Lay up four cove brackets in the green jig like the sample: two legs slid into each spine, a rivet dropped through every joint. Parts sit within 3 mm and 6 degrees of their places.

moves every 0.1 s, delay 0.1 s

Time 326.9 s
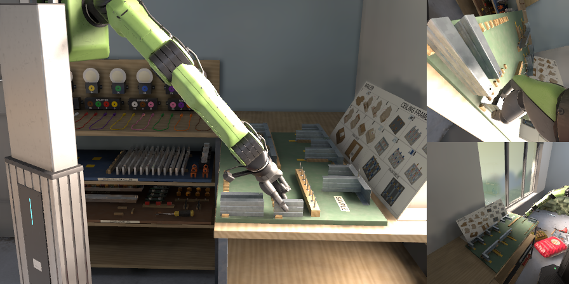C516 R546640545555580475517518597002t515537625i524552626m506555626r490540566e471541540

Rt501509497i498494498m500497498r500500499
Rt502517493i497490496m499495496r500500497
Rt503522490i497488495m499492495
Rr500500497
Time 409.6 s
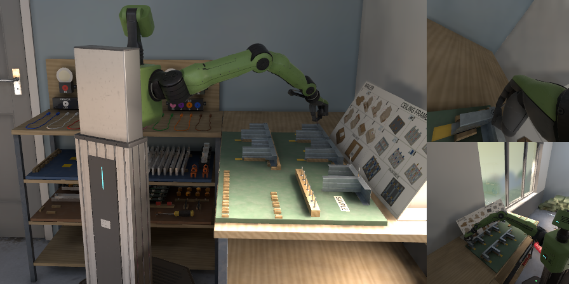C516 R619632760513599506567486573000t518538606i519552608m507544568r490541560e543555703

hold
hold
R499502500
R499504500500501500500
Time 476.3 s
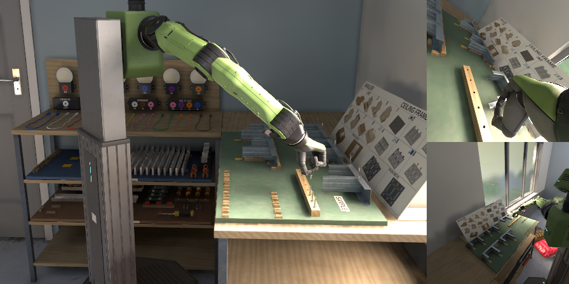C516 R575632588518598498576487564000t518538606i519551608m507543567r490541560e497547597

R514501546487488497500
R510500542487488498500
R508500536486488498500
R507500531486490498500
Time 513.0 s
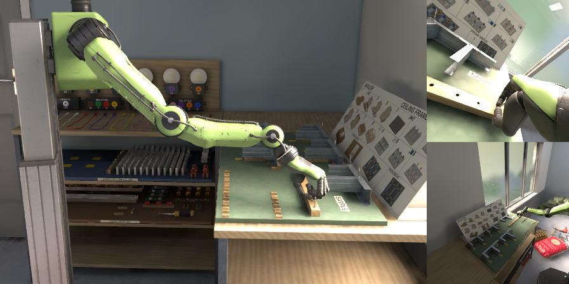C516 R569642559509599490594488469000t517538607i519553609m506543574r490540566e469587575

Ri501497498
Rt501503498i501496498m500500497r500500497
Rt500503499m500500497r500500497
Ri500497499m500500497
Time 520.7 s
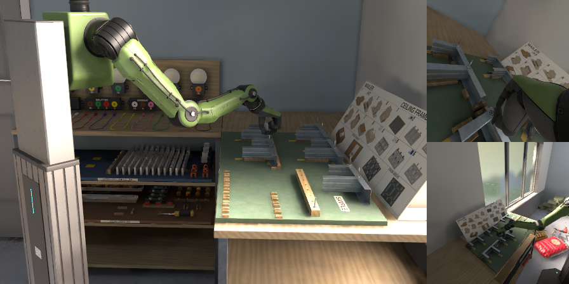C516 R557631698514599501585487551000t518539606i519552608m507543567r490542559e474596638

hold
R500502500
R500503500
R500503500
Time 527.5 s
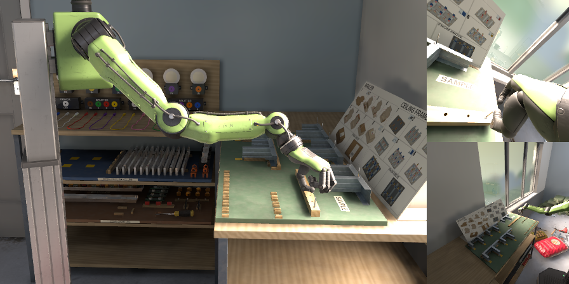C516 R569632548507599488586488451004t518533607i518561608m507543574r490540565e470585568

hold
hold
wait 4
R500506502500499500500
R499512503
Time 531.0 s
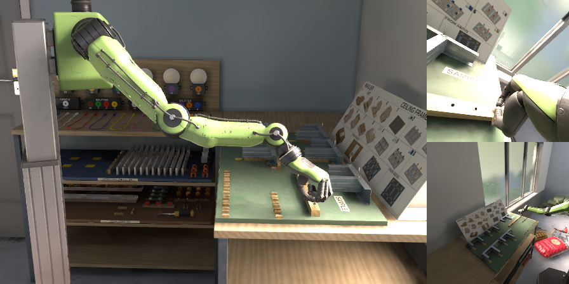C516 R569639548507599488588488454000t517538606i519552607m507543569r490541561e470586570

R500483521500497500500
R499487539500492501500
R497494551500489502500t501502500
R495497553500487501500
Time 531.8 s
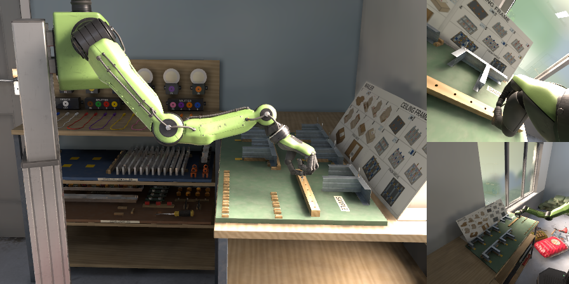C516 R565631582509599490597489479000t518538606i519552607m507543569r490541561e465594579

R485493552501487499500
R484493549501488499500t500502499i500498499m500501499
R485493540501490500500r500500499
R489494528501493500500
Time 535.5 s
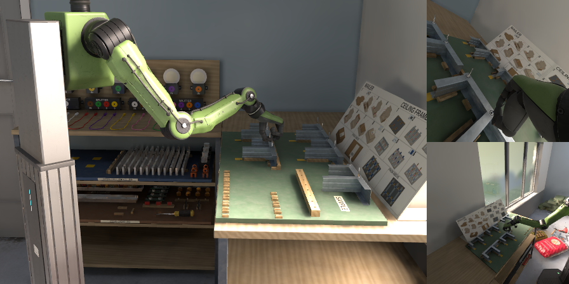C516 R555631670513599497592489537000t518538606i519552607m507544567r490541559e468601620

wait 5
R500500500
hold
R500501500
hold
R500503500
R500504500
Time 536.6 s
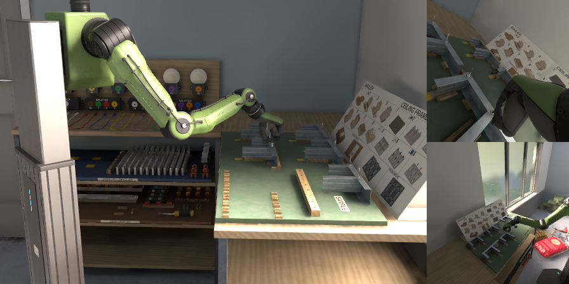C516 R555631670513599497592489537000t518538606i519552607m507544567r490541559e468602620

hold
hold
hold
hold
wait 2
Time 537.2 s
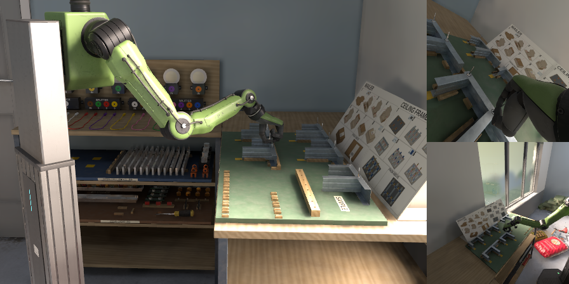C516 R555632670513599497592489537000t518538606i519552607m507544567r490541559e468602620

hold
R500504500500500500500
R500507500
hold
R499502500
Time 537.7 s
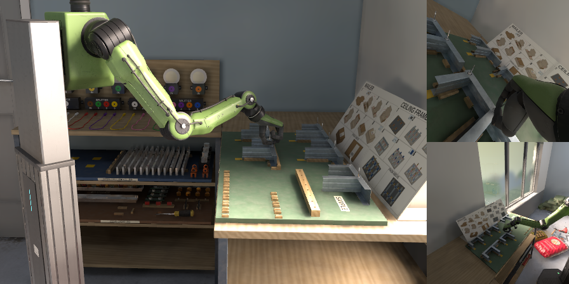C516 R555634670513599497592489537000t518538606i519552607m507544567r490541559e468602620

hold
R500500501
hold
Ri500498500
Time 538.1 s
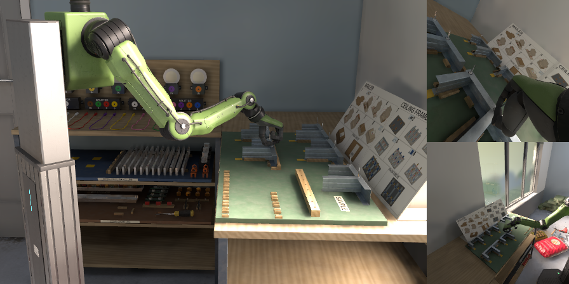C516 R555634670512599497592489537000t518538606i519552607m507544567r490541559e468602620

Rt500501500i500499500
Rt500499500i500501500
Rt500498500i500502499
Rt500496500i500504499
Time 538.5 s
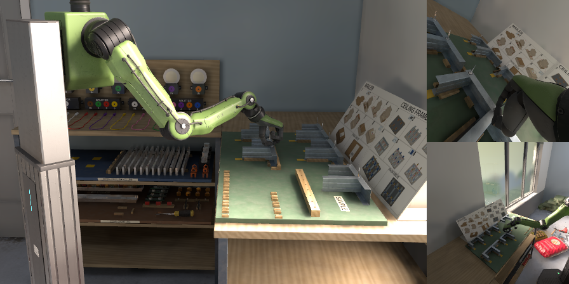C516 R555634670512599497592489537000t518538606i519553608m507544567r490541559e468602620

Rt500495500i499505500
Ri499507500m500500502r500499503
Rt500498500m499499505r500499505
Ri500503500r500499505
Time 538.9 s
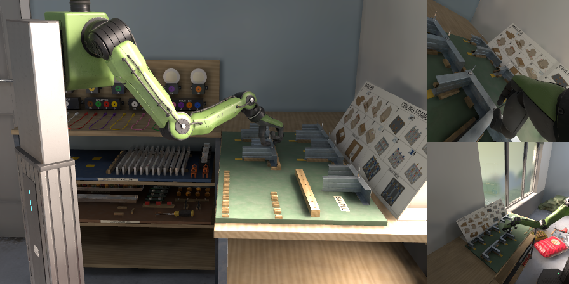C516 R555634670512599497592489537004t518533606i518559607m507544568r490541560e468602620

Rm500499504r500500504
R500499500m500500502
R500494500m500501502
R500487500500501500500
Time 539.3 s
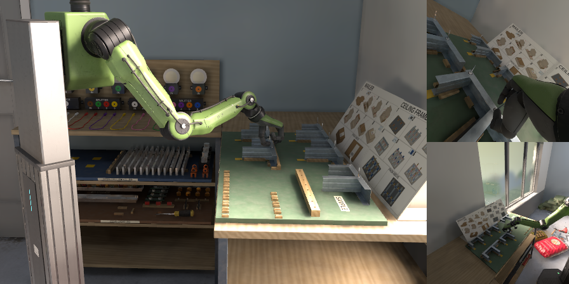C516 R555634670512599497592489537004t518533606i518561607m506543573r490540565e468602620

R500479500
R500471500500502500500
R499460500500502500500
R499452500500502500500
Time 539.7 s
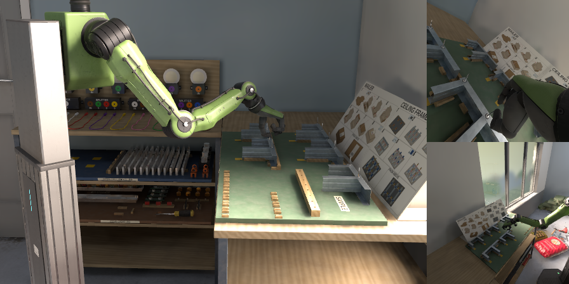C516 R555623670512599497593489535005t518533606i518561607m506544574r490540565e470601620

R500448500500502500500r500500501
R500450500500502501500
R500460500500502501500
R500472500
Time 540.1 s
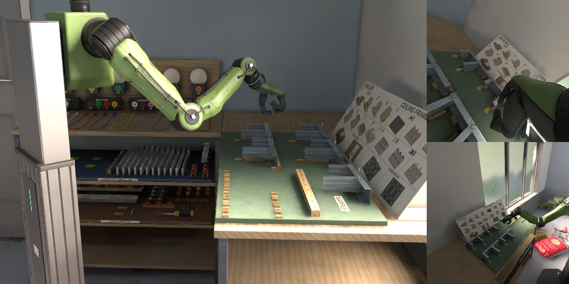C516 R555602670512599497594489532005t518533606i518561607m506544574r490540566e476595624

R500486500
R500495500
hold
hold
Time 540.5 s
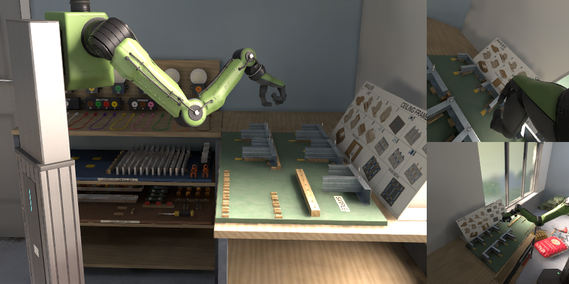C516 R555597670512599497594490531005t518533606i518561607m506544574r490540566e479592625

hold
hold
hold
hold
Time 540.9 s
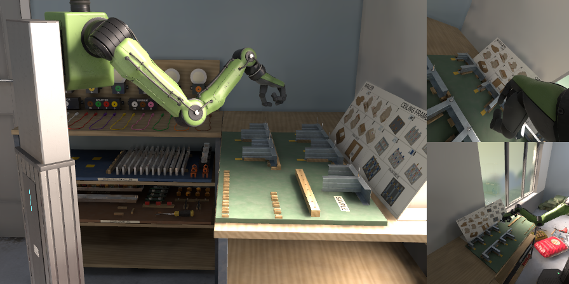C516 R555597670512599497594490531005t518533606i518561607m506544574r490540566e479592625

hold
R500500500
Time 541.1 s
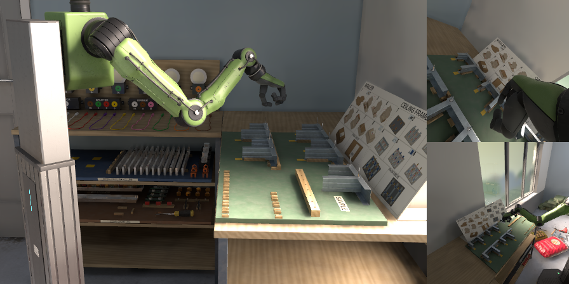C516 R555597670512599497594490531005t518533606i518561607m506544574r490540566e479592625

done
